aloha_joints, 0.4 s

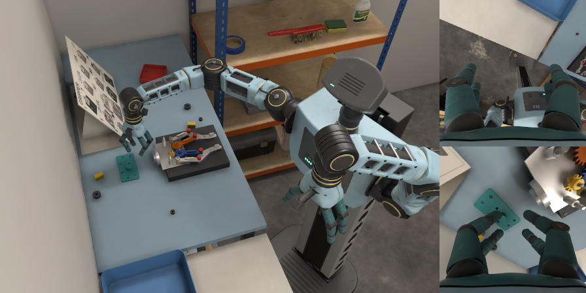R joints 61 83 -62 73 -88 84 49, 441 -575 101, 8 8 -99, -49 87 3, 33, tips 18 -25 131, 19 25 131, -19 24 131, -19 -25 131. L joints 162 15 -136 60 -26 115 -60, 412 166 533, 0 0 -100, 0 -100 0, 112, tips 19 66 131, 19 -66 131, -19 -66 131, -19 66 131. Torso joints 715. Base. Camera 927 424 1375, -43 -48 -76, -76 65 2
[2.825, 0.268, -2.366, 1.043, -0.453, 2.004, -1.050, 1.00, 0.019, 0.066, 0.131, 0.019, -0.066, 0.131, -0.019, -0.066, 0.131, -0.019, 0.066, 0.131, 1.061, 1.443, -1.086, 1.266, -1.533, 1.463, 0.861, 0.30, 0.018, -0.025, 0.131, 0.019, 0.025, 0.131, -0.019, 0.024, 0.131, -0.019, -0.025, 0.131, 0.715, 0.000, 0.000, 0.000]

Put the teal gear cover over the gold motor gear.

[2.828, 0.269, -2.366, 1.048, -0.452, 2.004, -1.048, 1.00, 0.019, 0.066, 0.131, 0.019, -0.066, 0.131, -0.019, -0.066, 0.131, -0.019, 0.066, 0.131, 1.153, 1.159, -1.119, 0.929, -1.713, 1.442, 1.344, 0.30, 0.018, -0.025, 0.131, 0.019, 0.024, 0.131, -0.019, 0.024, 0.131, -0.019, -0.025, 0.131, 0.715, 0.000, 0.000, 0.000]
